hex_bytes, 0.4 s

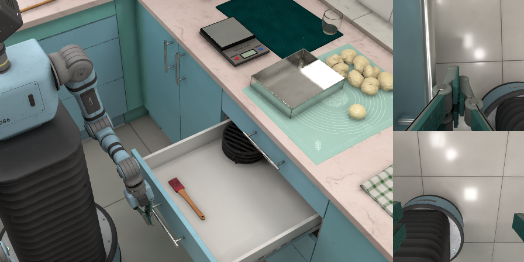R -505 1474 731, 0 100 0, -85 0 -53, 120. L -150 1586 1072, 24 95 -20, -86 11 -50, 0. Camera 1614, 1 73 68, 100 -1 0

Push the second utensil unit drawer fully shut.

7FD8078018008008000007CA4BD86D8DE7FC81AFFF
